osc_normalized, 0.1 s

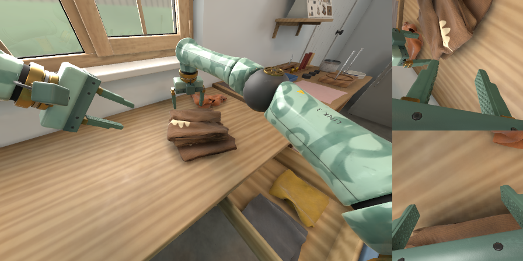R 771 -205 845, 14 0 -99, -12 -99 -2, 110. L 584 29 961, 27 -67 -70, -26 65 -72, 50. Base. Head -23 40. Camera 266 -33 1138, 70 -30 -64, -39 -92 0

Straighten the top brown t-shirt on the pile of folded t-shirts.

[-0.003, 0.002, -0.016, 0.000, 0.000, 0.000, -1.00, 0.000, 0.000, 0.000, 0.000, 0.000, 0.000, 0.09, 0.000, 0.000, 0.000, 0.000, 0.000]
